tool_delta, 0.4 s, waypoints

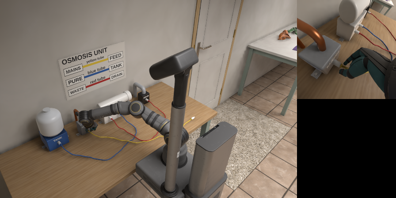R -372 1026 1128, -46 88 10, 71 30 64, 8, tips 12 25 104, 13 54 105, 6 37 61. Base. Camera 1074, 1 56 83, 100 -2 0

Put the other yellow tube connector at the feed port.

R500499490500500500507t500495500i500505500m500500502
